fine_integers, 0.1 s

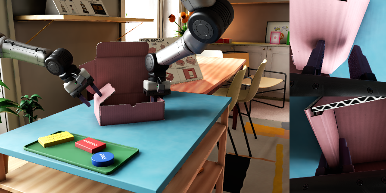R 355 -270 32, 0 0 -100, -48 88 0, 9. L 238 -54 84, 30 -55 -78, -38 68 -62, 44. Base. Camera -698 -441 341, 95 20 -25, 20 -98 0
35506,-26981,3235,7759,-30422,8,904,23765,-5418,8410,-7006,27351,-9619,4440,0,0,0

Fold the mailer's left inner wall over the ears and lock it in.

35442,-26837,3185,7781,-30422,-13,4,24643,-6981,8593,-7093,28161,-8066,4503,0,-2,-1
